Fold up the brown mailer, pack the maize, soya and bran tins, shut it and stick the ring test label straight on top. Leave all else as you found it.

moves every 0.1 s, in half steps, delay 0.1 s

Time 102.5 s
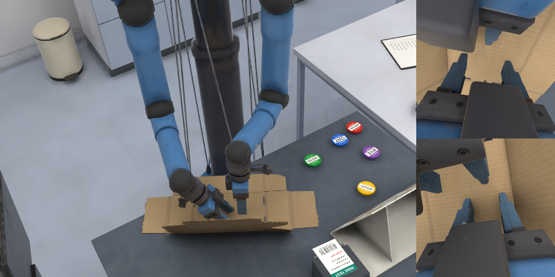C544 R482851515559581498498500400045e426797592 L491846522500600495502505600060e524798597

L498458547
L492462552500500500525
L490452548497500501500
L495442537496500502526
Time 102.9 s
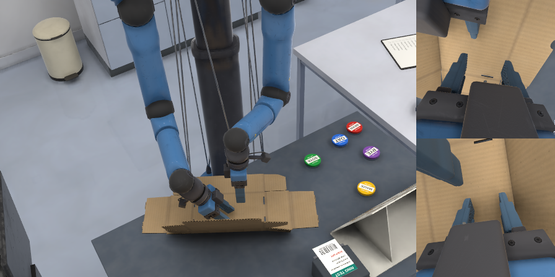C544 R482851515559581498498500400045e426797592 L490837532500600494502506600068e527798604

L525456502499496509500
L556482465501494513500
L578502444501494517500
L585512436500496519500
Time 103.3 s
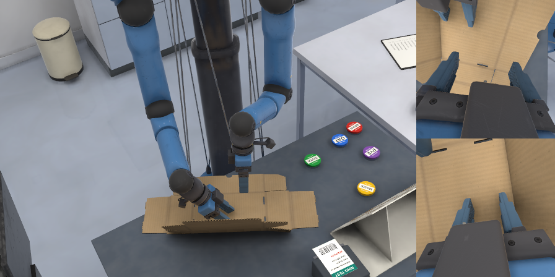C544 R482851515559581498498500400045e426797592 L498829531492599492499508600087e528798605

L588516436501498520500
L586514435503498521503
L584512434506502520500
L579512430507504522500
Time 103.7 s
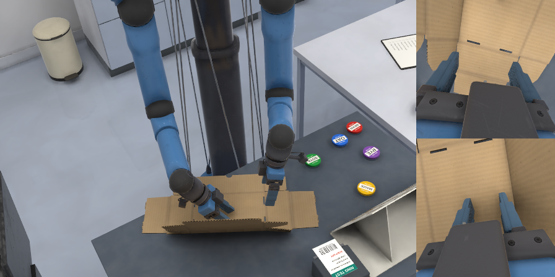C544 R482851515559581498498500400045e426797592 L517832517476597493496506600087e530798595

L571516422508508524500
L557516420507510526500
L531508449505506515500
L510502481502502504500
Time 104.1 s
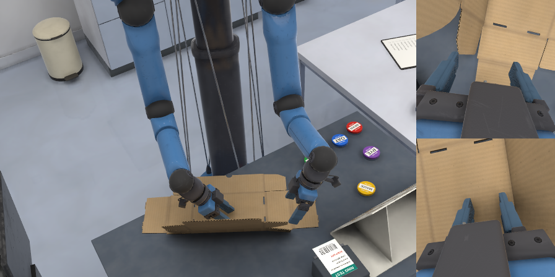C544 R482851515559581498498500400045e426797592 L531834502458591500501500600090e537793578

hold
hold
hold
hold
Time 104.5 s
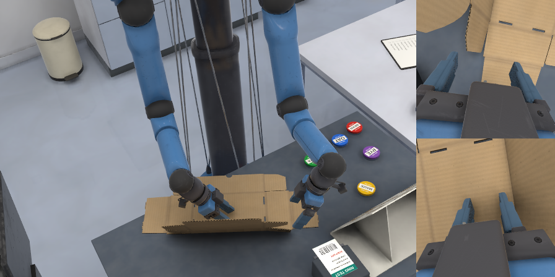C544 R482851515559581498498500400045e426797592 L532834502458591501502500600090e537792577

L479506536501498491500
L456510574502498482500
L439516585504498479500
L432518577504498479503
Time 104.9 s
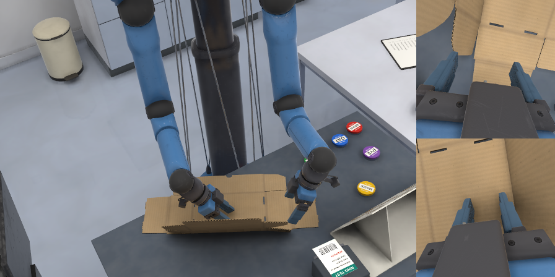C544 R482851515559581498498500400045e426797592 L525836512466594501501499600090e532797590

L430520569502500479500
L430522566499500480504
L430520569499500480500
L432516570498502482500
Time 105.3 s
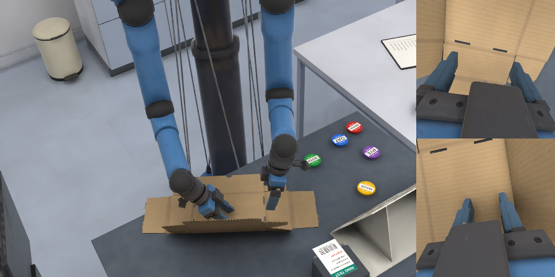C544 R482851515559581498498500400045e426797592 L509840528482598501500499600094e529798606

L433516573497502483500
L433514573495502485500
L434512574494502487500
L440512569493502488500
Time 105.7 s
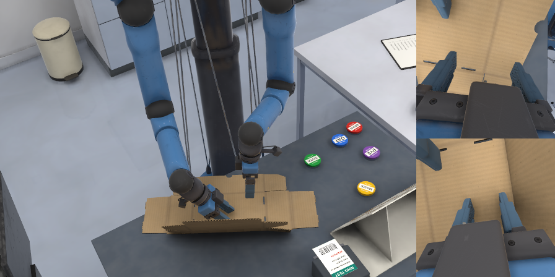C544 R482851515559581498498500400045e426797592 L494842544496600498501502600094e534798616

L464508541494502494500
hold
hold
hold
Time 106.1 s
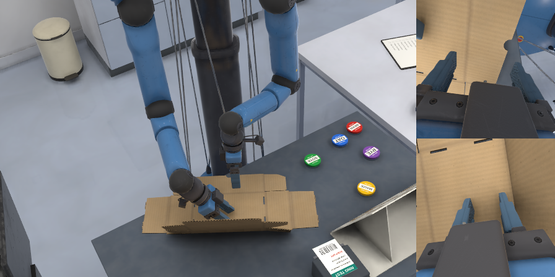C544 R482851515559581498498500400045e426797592 L488844552500600494502506600094e536798617

L499530497
L499556497
L501550496
L501530491
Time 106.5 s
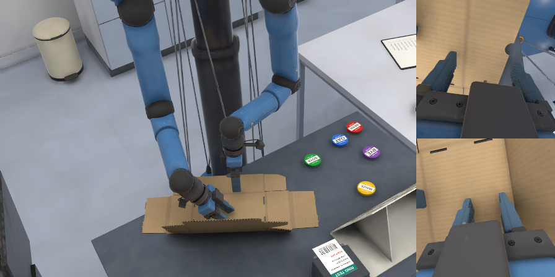C544 R482851515559581498498500400045e426797592 L488852552500600494502506600094e537798618

L498512484
L499502480
L500498481
L501490484
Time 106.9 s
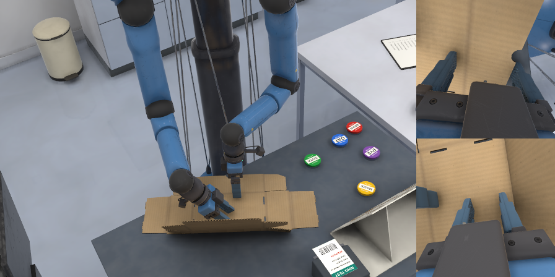C544 R482851515559581498498500400045e426797592 L488853550500600495502505600094e535798616

L499484483
L499480483
L499476480
L499472476
